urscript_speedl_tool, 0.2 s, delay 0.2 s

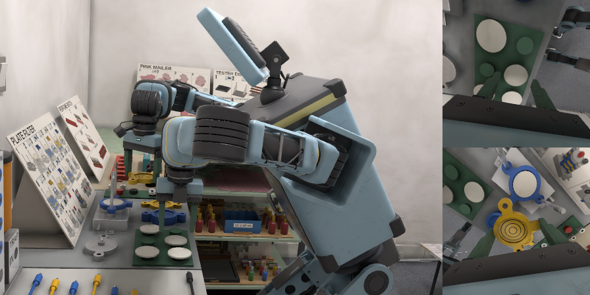R -198 355 1245, 0 100 1, -88 0 48, 90. L -74 429 1063, 0 100 0, 99 0 14, 65. Base. Camera 484, 2 20 98, 100 -9 0

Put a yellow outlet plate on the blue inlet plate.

speedl(in_tool([0.086, 0.041, -0.068, 0.01, -0.02, -0.72]), a=5) # right
rq_move(70) # right
speedl(in_tool([0.000, 0.000, 0.000, 0.00, 0.00, 0.00]), a=5) # left
rq_move(105) # left
set_base([0.000, 0.000, 0.00])
